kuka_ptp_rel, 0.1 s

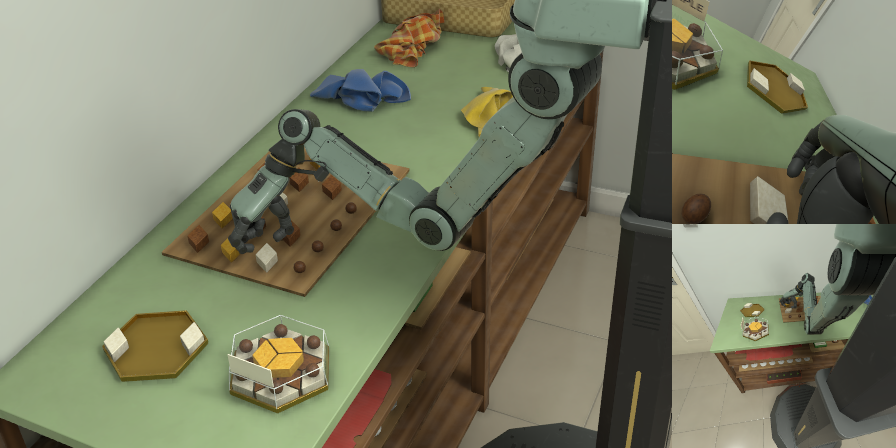R joints 10 25 91 34 -97 -56, 657 24 832, 0 0 -100, 55 83 0, 27, tips 22 24 129, 22 88 130, 8 52 89, -13 48 79. Torso joints 582. Base. Camera -228 1336 1996, 39 -72 -58, -90 -42 -8

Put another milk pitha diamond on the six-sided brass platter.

PTP_REL {A1 -0.01, A2 -0.34, A3 -1.03, A4 -0.08, A5 1.16, A6 -0.77}
GRIP(27.2)
